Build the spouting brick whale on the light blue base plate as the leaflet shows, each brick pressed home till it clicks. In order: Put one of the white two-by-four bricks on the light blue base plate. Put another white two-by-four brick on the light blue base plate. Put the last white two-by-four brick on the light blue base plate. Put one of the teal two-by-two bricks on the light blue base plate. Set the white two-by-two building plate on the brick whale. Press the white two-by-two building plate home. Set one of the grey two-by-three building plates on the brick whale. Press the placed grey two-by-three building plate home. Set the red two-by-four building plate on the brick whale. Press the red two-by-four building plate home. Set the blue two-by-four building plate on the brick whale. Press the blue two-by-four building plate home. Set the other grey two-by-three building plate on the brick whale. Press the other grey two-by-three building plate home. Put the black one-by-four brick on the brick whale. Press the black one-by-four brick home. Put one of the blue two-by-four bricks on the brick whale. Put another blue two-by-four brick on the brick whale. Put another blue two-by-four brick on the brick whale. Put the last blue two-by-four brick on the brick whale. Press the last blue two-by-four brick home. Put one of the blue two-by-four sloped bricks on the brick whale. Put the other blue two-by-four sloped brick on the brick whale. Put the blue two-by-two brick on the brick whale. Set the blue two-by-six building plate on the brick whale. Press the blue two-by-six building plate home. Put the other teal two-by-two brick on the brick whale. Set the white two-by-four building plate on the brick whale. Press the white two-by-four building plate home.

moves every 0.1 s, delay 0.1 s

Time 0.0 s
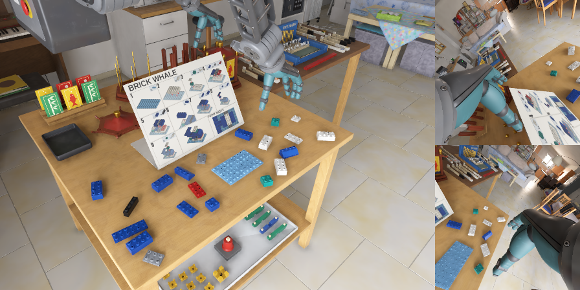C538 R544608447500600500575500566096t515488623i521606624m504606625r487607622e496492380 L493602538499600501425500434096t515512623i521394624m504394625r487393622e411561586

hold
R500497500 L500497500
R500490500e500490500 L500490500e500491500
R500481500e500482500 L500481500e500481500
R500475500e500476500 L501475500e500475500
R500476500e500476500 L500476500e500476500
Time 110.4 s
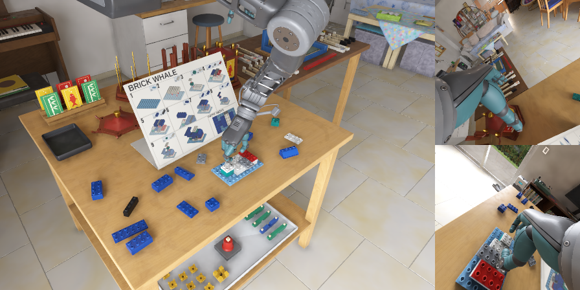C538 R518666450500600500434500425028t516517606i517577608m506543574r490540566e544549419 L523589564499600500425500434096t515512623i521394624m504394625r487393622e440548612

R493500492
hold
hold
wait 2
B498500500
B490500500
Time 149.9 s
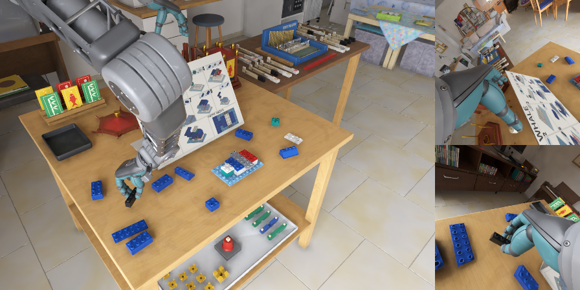C538 R444668414500600500405500531012t515533625i524560626m506561626r490541561e479549358 L464589511499600501425500434096t515512623i521394624m504394625r487393622e382548560

R538496521500527500500
R539498521500529500500
R538498521500529500500
R538498521500528500500
R538498521500528500500
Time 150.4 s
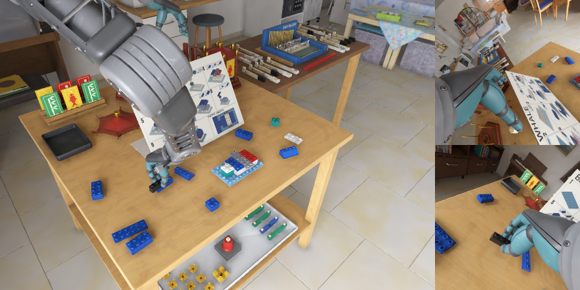C538 R463666424499600500429500571012t515533625i524560626m506561626r490541561e479546357 L464589511499600501425500434096t515512623i521394624m504394625r487393622e382548560

R538498521500528499500
R539498522500528499500
R538498522500528500500
R538497522500529500500
R538497521500529499500
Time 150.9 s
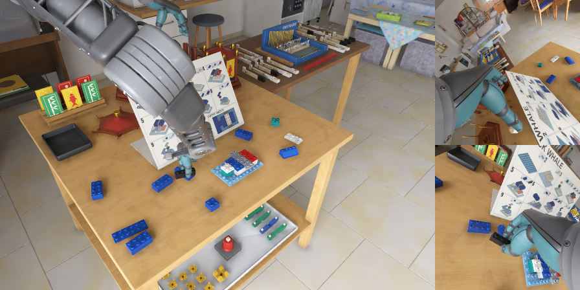C538 R482665435499600500471500596012t515533625i524560626m506561626r490541561e480547359 L464589511499600501425500434096t515512623i521394624m504394625r487393622e382548560

R535498519500526499500
R529499517500521500500
R523499515500518500500
R523498514500518500500
R530497517500521499500
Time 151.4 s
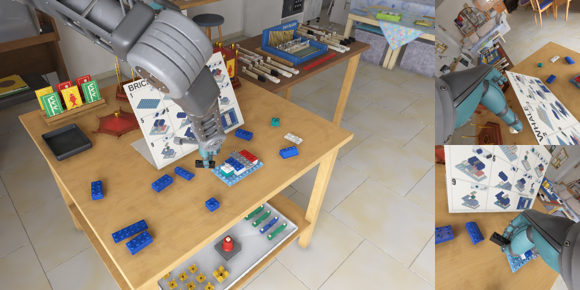C538 R497664444499600500510500600012t515533625i524560626m506561626r490541561e486544367 L464589511499600501425500434096t515512623i521394624m504394625r487393622e382548560

R537498518500525500500e519488538
R540498520499528500500e513493532
R538499520499529500500e509498529
R537499521499529499500e508500530
R536501520500527499500e505505527
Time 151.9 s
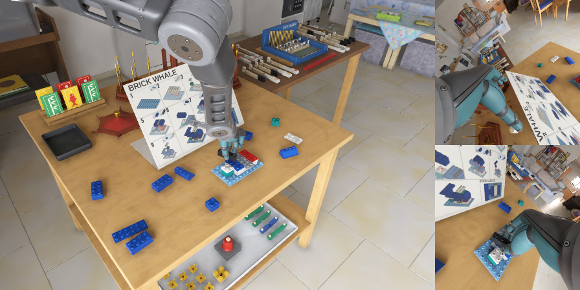C538 R515663453500600500553500585012t515533625i524560626m506561625r490541561e495539384 L464589511499600501425500434096t515512623i521394624m504394625r487393622e382548560

R530504517500522500500e502510521
R521507512500515500500e499512514
R510508506500508500500e498512507
R504506502e498508501
Re499505499
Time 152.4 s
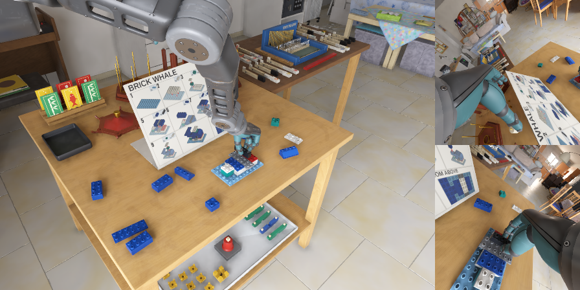C538 R526665460500600500574500567012t515533625i524560626m506561626r490541561e496543393 L464589511499600501425500434096t515512623i521394624m504394625r487393622e382548560

hold
hold
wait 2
R500502498499503499500t502510497i499495499m500495498
R501504497498505499500t502516495i498492498m500492497r500500499e499505502
R500505498t502520493i498490497m499491496r500500497e498507500
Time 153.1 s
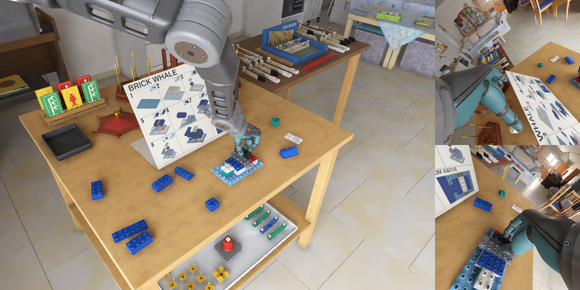C538 R527666459501600500575500566012t515533624i524560626m506560625r490541561e495544393 L464589511499600501425500434096t515512623i521394624m504394625r487393622e382548560

R500504499e498506499
Rr500501497e499504499
R500501500
Rr500501498
hold
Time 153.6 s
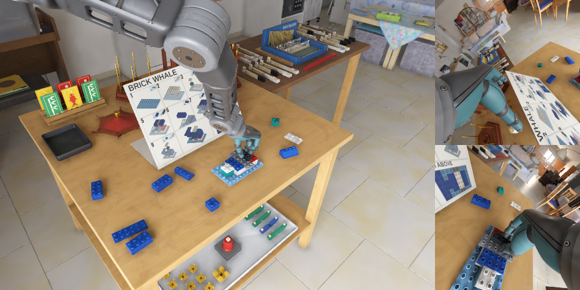C538 R527667459501600498577500564010t515534624i523559626m506560625r490542557e495546393 L464589511499600501425500434096t515512623i521394624m504394625r487393622e382548560

hold
R500502500502500500500
R500503499504499500500
R500504498
R500503498
R498502500
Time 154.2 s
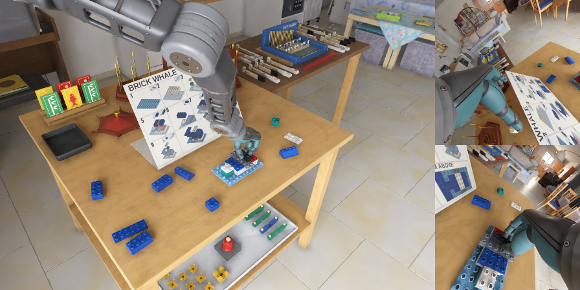C538 R527668458501600502577498564010t515534624i523559626m506560625r490543556e494548391 L464589511499600500425500434096t515512623i521394624m504394625r487393622e382548560

hold
R499501498
R502501499
R502501501
R501501503
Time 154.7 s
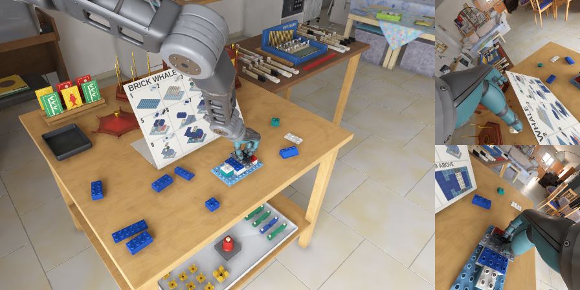C538 R527669458501600502576498564010t515534624i523559626m506560625r490543556e493548391 L464589511499600501425500434096t515512623i521394624m504394625r487393622e382548560

R499500502
R497501500
R498504498
R499507498
R498510497499500501500
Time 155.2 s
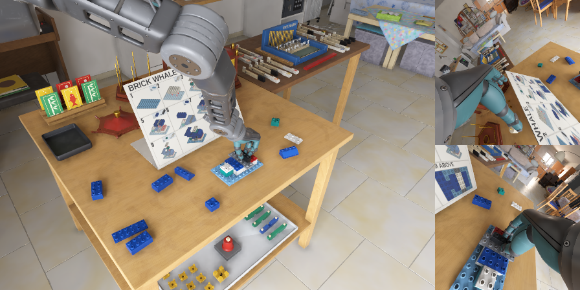C538 R526669459501600502576498564010t515534624i523559626m506560625r490543556e493549391 L464589511499600501425500434096t515512623i521394624m504394625r487393622e382548560

R496512496
hold
R496511496
hold
hold
R498505498t501510497i499495498m500496498
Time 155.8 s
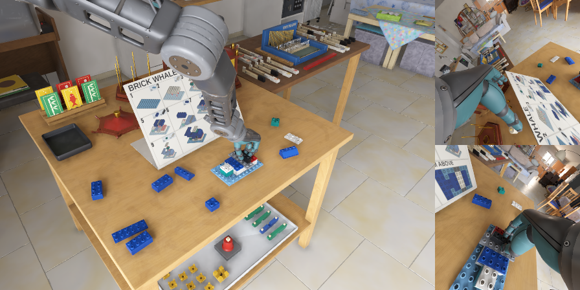C538 R527670459500600502577498564010t515534624i523559626m506559625r490543556e493549391 L464589511499600501425500434096t515512623i521394624m504394625r487393622e382548560

R499500500500500500500t500501500i500500501m500499500
R500499501t500498500i500502500m500502500
R500499501t500496500i500504500m500504500
Rt500494500i500507499m500506500r500499502
R500499500t500494500r500499505
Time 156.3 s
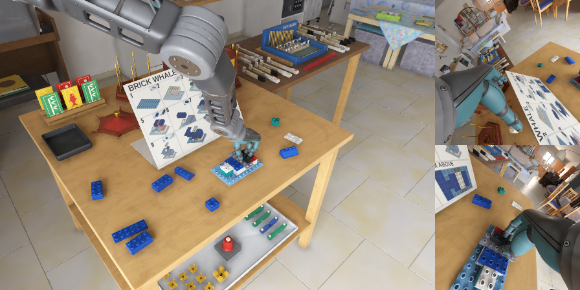C538 R527669459500600502577499564017t515531624i523563626m506563625r490543556e493549391 L464589511499600501425500434096t515512623i521394624m504394625r487393622e382548560

R500496500t500497500i500503500r500499505
R500492500r500499506
R499486500499499500500r500499505
R497484499498498500500r500499504
R494488497
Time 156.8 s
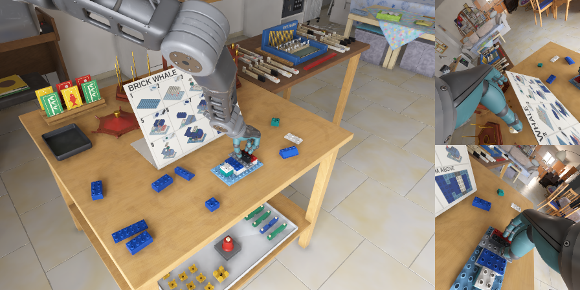C538 R526665459500600501576499565025t515527624i524567626m506567625r490541564e494547390 L464589511499600501425500434096t515512623i521394624m504394625r487393622e382548560

R490496495e498498489
R489502495
R490505496
R494507498500500501500
R496509498499500501500
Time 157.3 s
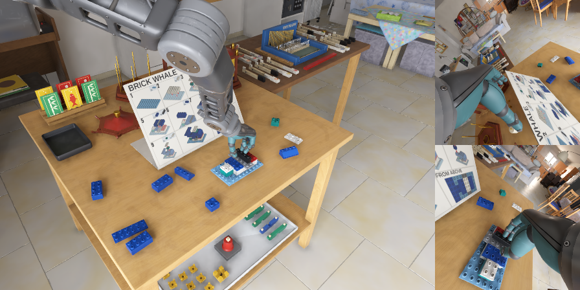C538 R522664457500600500575500566025t515527624i523567626m506567625r490540566e494545386 L464589511499600501425500434096t515512623i521394624m504394625r487393622e382548560

R495512496498500502500
R494514495
R493514494498500502500
R492515493m501501501
R492515492i501503501m501502501
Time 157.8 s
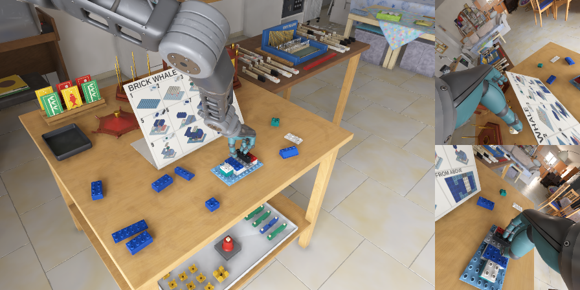C538 R522665458500600500575500566023t515527624i523565625m506565625r490540566e493546387 L464589511500600501425500434096t515512623i521394624m504394625r487393622e382548560

hold
R494509494i501504501m501503501
R496503496499500501500m500503502
R498494498i500504502
R499487500
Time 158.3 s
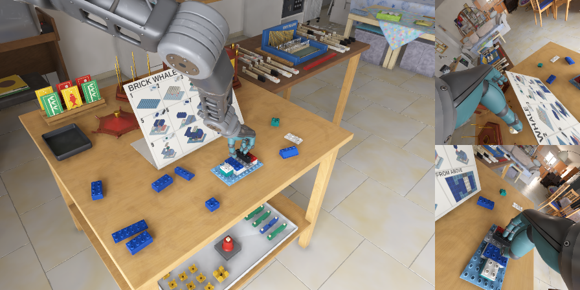C538 R522665457500600501575499566026t515527624i524568625m507568625r490540566e493546386 L464589511499600501425500434096t515512623i521394624m504394625r487393622e382549560

R502487501i499499500
R501494500500500500500m500499499
Ri500498499
Rm500499499
Ri500499500
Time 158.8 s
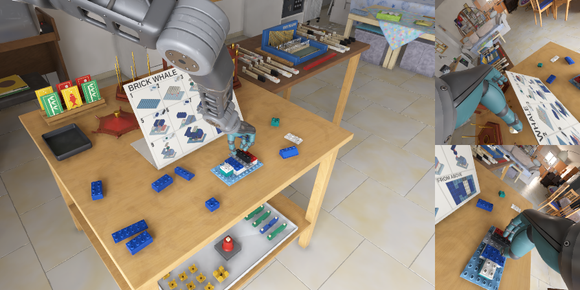C538 R521661457500600500576500566026t515527624i524567626m506567625r490540566e494543384 L464589511499600501425500434096t515512623i521394624m504394625r487393622e382548560

R496497499t500488500i500512500m500512500
R489492497t500476500i500524500m500524500
R479491493500499500500t500475500i500525500m500525500e498493487
R471495489500498500500e497495486
R464501487500497500500m500506500
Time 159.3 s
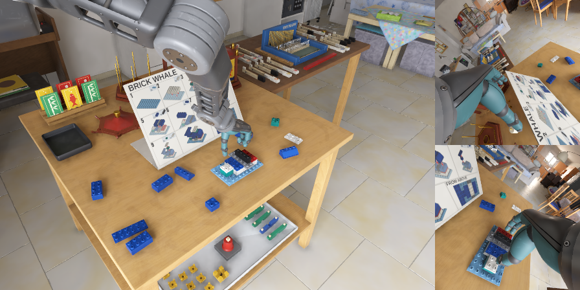C538 R516659455500600500575500566073t515503625i524592626m507591625r490540566e493542381 L464589511499600501425500434096t515512623i521394624m504394625r487393622e382548560

R461504486
R461504486500498500500
R462504487500497500500
R463504487500497500500e495503491
R462504487500497500500e495504492
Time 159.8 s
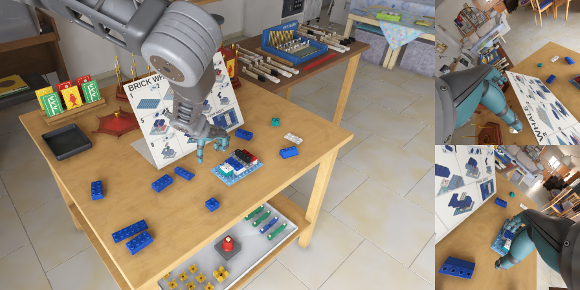C538 R497660448500600500572500570080t515499624i524594626m507595625r490540566e490543374 L464589511499600500425500434096t515512623i521394624m504394625r487393622e382548560

R462505487e492508489
R462507486500498501500e491510488
R462507486500497501500
R463508488500497500500
R463509487500498500500
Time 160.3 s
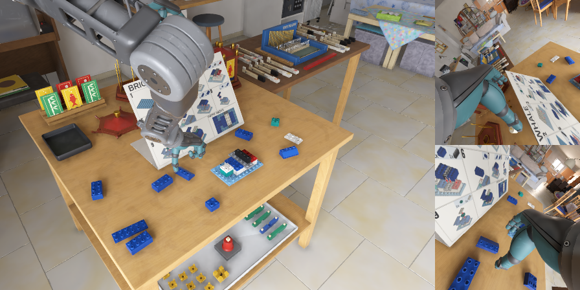C538 R478663441500600500569500573080t515499624i524594626m507594625r490540566e487546369 L464589511499600500425500434096t515512623i521394624m504394625r487393622e382549560

R462510488500498500500
R465511488500498500500
R469513490500498500500e497514506
R477514492500498500500
R487512496
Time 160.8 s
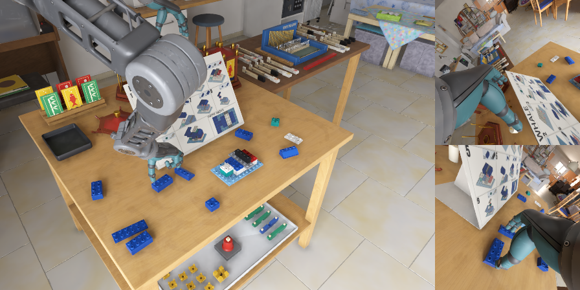C538 R461669436500600500566500575080t515499624i524594626m507594625r490540566e484553369 L464589511499600501425500434096t515512623i521394624m504394625r487393622e382548560

R495509498
hold
hold
hold
hold
R501508499t500503500i500497500m500497500
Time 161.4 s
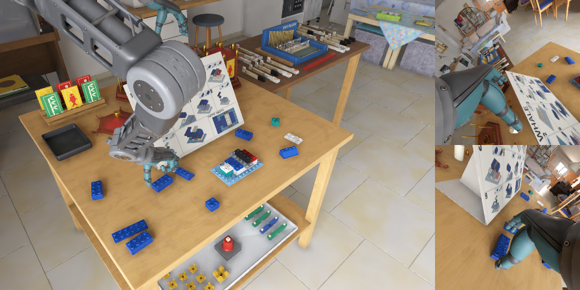C538 R459672435500600500566500575080t515499624i524594626m507594625r490540566e483556371 L464589511499600501425500434096t515512623i521394624m504394625r487393622e382548560

R502515498t500509501m500496500
R501517498t500502500m500498500
R500512499t500510500i500496500m500495499r500500499
Rt500498500i500499500m499500500r500500501
R500502500t500497500m500501500r500500501
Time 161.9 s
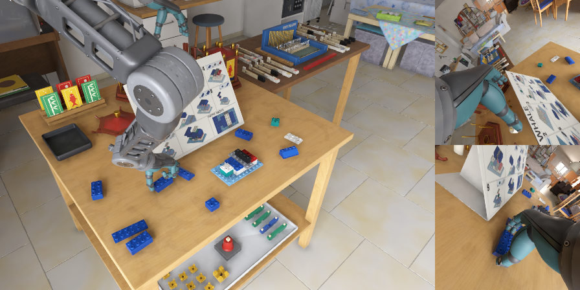C538 R460677434500600500566500575067t515507625i524590626m506589625r490540565e482559373 L464589511499600501425500434096t515512623i521394624m504394625r487393622e382548560

hold
Ri500501500
hold
Rt500503500i500497500m500495500
hold
Ri500497500m500495500
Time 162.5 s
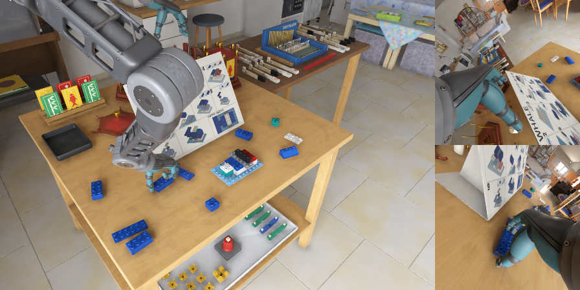C538 R460678434500600500566500575070t515504625i524589626m506589625r490540566e482560373 L464589511499600501425500434096t515512623i521394624m504394625r487393622e382549560

Rt500503500i500496500m500495500
Rm500495500
Rt500503500i500497500m500495500
Rt500498500i500496500m500499500
Ri500496500m500501500
Ri500496500
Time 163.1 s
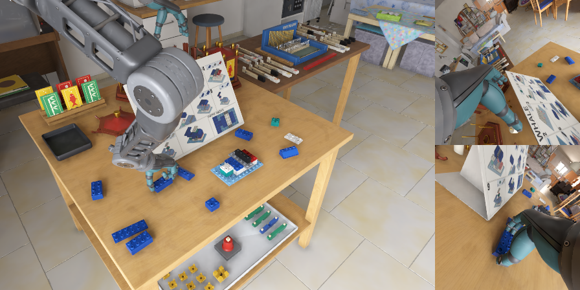C538 R460678434500600500566500575062t515506625i524584626m506583625r490540566e482560373 L464589511499600501425500434096t515512623i521394624m504394625r487393622e382549560

Rt500499500i500496500
Rt500502500i500499500m500498500r500500499
Rt500504500m500497500r500500497
R500498500t501505500
R500494500i500498500m500498500r500500497
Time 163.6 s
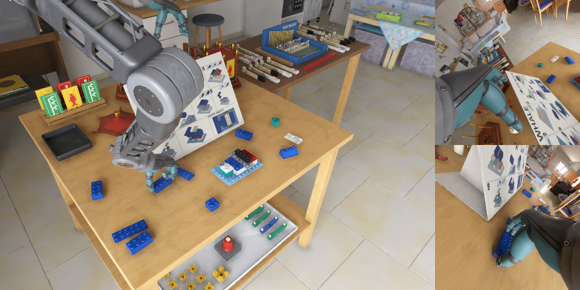C538 R460678434500600500566500575062t515505625i524581626m506582625r490540565e482560373 L464589511499600501425500434096t515512623i521394624m504394625r487393622e382549560

R500488500m500497500r500501498
R500481500t500504500i499497499r500501498e504486493
R507477502500498500500
R519478507500493500500r500500499
R532484511500486500500
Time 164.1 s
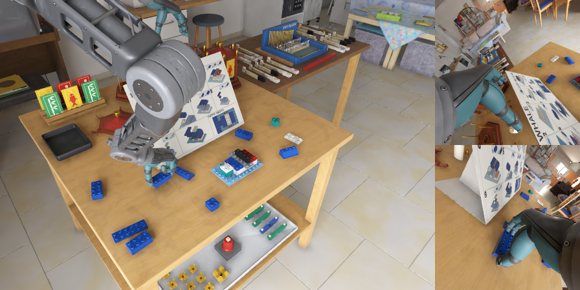C538 R460671435500600500565500576061t515505625i523581625m506581626r490541561e483555370 L464589511499600501425500434096t515512623i521394624m504394625r487393622e382548560

R539490514500478500500e504478489
R542491514500472500500
R540488513500470500500
R540485513500470500500
R540487514500470501500
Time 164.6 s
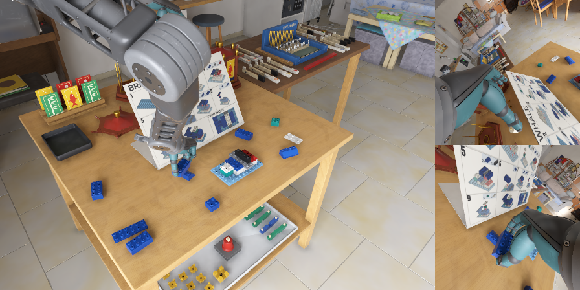C538 R478664441500600500532500595061t515505625i523581625m506581626r490541561e486544366 L464589511499600501425500434096t515512623i521394624m504394625r487393622e382548560

R541490515500469501500
R541494515500469500500e508501517
R541497514500470500500e506509519
R541500513499470501500
R542499515500470501500
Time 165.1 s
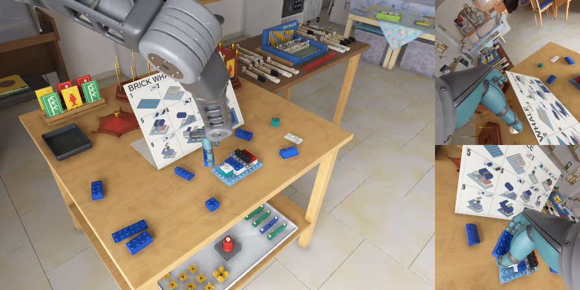C538 R499660448501600500480500598061t515505625i523581625m506581626r490541561e490541373 L464589511499600501425500434096t515512623i521394624m504394625r487393622e382548560

R542499515500470500500t499505500i501498500m500498499
R536502513500474500500
R528506510500480501500
R518508506500488501500
R509507502500495500500
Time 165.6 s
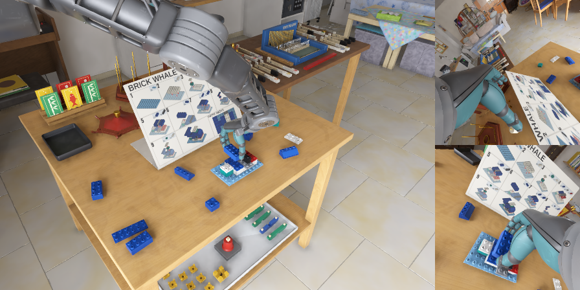C538 R518660455500600500438500579061t514506624i524581625m506581625r490541561e493550392 L464589511499600501425500434096t515512623i521394624m504394625r487393622e382548560

R503505500
hold
hold
hold
hold
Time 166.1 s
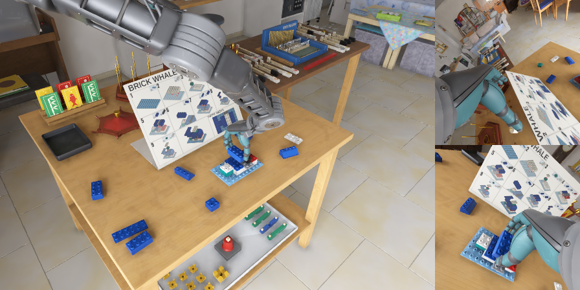C538 R520662456500600500435500576061t514506624i524581625m506581625r490541561e492553396 L464589511499600501425500434096t515512623i521394624m504394625r487393622e382548560

hold
R500502502500500498500t501508500i499496500m500496499
R500505504501500497500t502521499i499490499m500490498
R499509504t503535495i498483498m499484496r500501498
R499512502t503541492i498480497m499481495
R500510501t503542490i498479496m499480494r500501497
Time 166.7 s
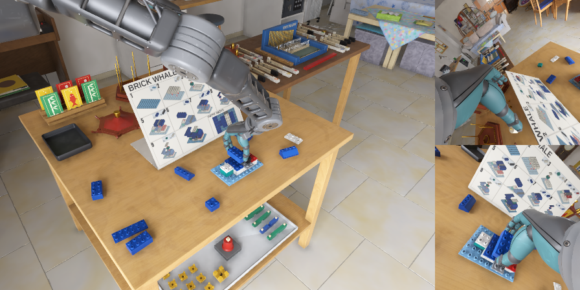C538 R520665457502600501435501576058t515507625i524580625m506580625r490542560e492554397 L464589511499600501425500434096t515512623i521394624m504394625r487393622e382548560

R500506500i498478496m500479494
Rr500501498
Rr500501498
hold
hold
R502502501499500501500
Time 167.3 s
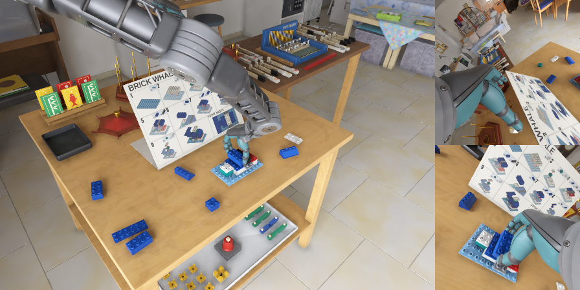C538 R520667457502600501435501576057t515508624i524580625m507580625r490543556e491556398 L464589511499600501425500434096t515512623i521394624m504394625r487393622e382548560

R503503502498500502500
R502504503
hold
R500502500
R499502501
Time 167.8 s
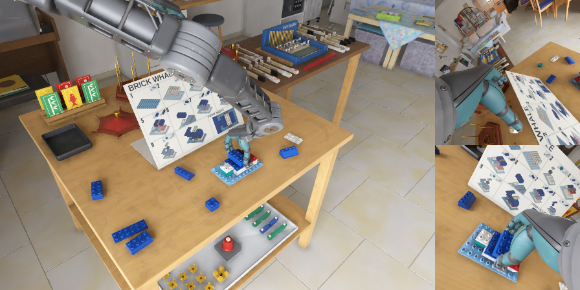C538 R521668457501600499435501576057t514508624i524580625m507580625r490543556e490558402 L464589511499600501425500434096t515512623i521394624m504394625r487393622e382548560

R500501500
R501501498
R501501498
R499501500
hold
R498502499
